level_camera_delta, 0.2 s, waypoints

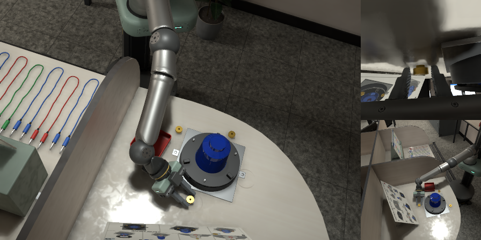R 165 1152 409, 71 57 -41, 50 0 86, 34. Base. Camera 1169, 10 85 52, 99 -12 0

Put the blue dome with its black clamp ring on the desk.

R500475501502503503500 B500500500
